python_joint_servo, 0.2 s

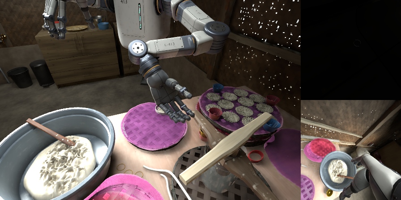R joints 104 10 -73 92 -112 102 -104, 456 45 478, 0 0 -100, 100 0 0, 96, tips 15 -12 123, 21 106 124, 4 106 125, -13 107 122, -28 104 102. L joints 58 54 -72 108 25 -115 -86, 444 387 303, 49 87 -5, 27 -10 96, 73, tips 15 -3 125, 21 -91 126, 4 -91 125, -12 -91 121, -27 -93 108. Torso joints 654. Camera 795 453 581, -71 -37 -60, -45 89 -2
right.servo_j([1.822, 0.180, -1.279, 1.614, -1.958, 1.787, -1.808])
right.gripper.move(0.096)
right.move_thumb(0.015, -0.012, 0.123)
right.move_index(0.021, 0.106, 0.124)
right.move_middle(0.004, 0.106, 0.125)
right.move_ring(-0.013, 0.107, 0.122)
right.move_little(-0.028, 0.104, 0.102)
left.servo_j([1.016, 0.939, -1.261, 1.880, 0.428, -2.001, -1.507])
left.gripper.move(0.073)
left.move_thumb(0.015, -0.003, 0.125)
left.move_index(0.021, -0.091, 0.126)
left.move_middle(0.004, -0.091, 0.125)
left.move_ring(-0.012, -0.091, 0.121)
left.move_little(-0.027, -0.093, 0.108)
torso.move(0.654)

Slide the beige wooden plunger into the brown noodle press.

finish()
